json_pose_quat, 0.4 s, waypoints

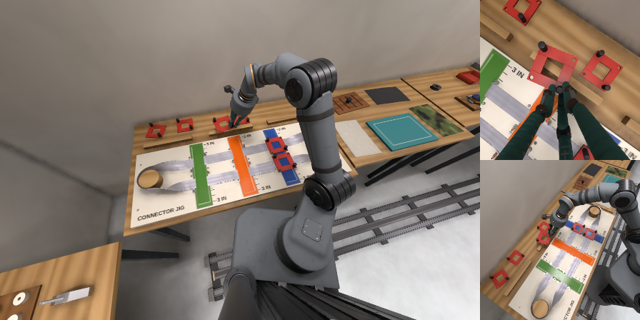R 580 263 71, 15 30 -94, 98 10 18, 18. Base. Camera 8 175 670, 52 5 -86, 9 -100 0
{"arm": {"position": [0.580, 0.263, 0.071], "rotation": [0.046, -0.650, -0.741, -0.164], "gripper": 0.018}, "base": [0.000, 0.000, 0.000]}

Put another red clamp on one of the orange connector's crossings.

{"arm": {"position": [0.446, 0.188, 0.072], "rotation": [0.034, -0.716, -0.678, -0.163], "gripper": 0.000}}
